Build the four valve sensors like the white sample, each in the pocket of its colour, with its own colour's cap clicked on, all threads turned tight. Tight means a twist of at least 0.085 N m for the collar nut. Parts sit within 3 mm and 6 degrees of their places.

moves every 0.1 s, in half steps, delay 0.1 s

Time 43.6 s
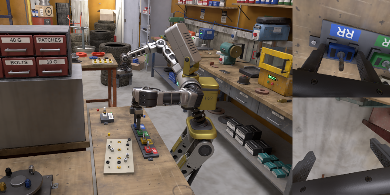C521 R462661714500600500424500435110e530585730 L490685598500600499524499403062e503612530

L500482500
L500454500
L500430500e513460494
L501418502
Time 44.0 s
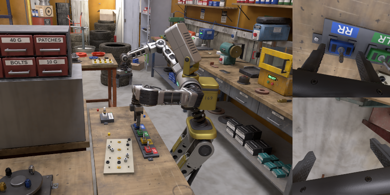C521 R462661714500600500424500435110e530585730 L490680598500600500524500403062e504610529

L498428492500498500500
L494452474500492500500
L488482451500484500467
L482510425500476500500
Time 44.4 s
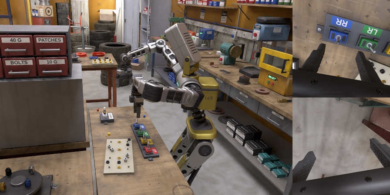C521 R462661715500600500424500435110e530585730 L489665594499600500529500404062e508603526

L477528409500470500500
L476534403500470500500e552522442
L477536405500470500500
L478538411500472500500
